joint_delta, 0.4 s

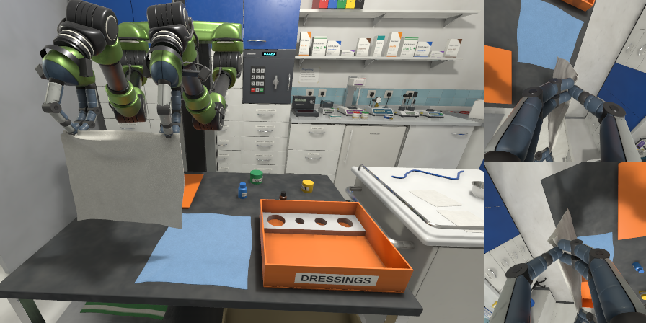R joints -20 60 77 -21 -89 -159, 768 -29 1200, 20 0 -98, -97 17 -20, 0, tips 0 -12 142, 12 -2 144, -12 -3 144. L joints -7 57 85 -12 -91 -168, 769 163 1200, 20 0 -98, 96 17 20, 0, tips 0 13 142, 12 4 144, -12 3 144. Torso joints 592. Base. Camera 1199 323 1318, -92 -2 -39, -3 100 1

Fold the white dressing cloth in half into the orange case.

R501498500499500501500t500522488i500484490m500483490 L501499500499501500500t500477488i500516489m500517490
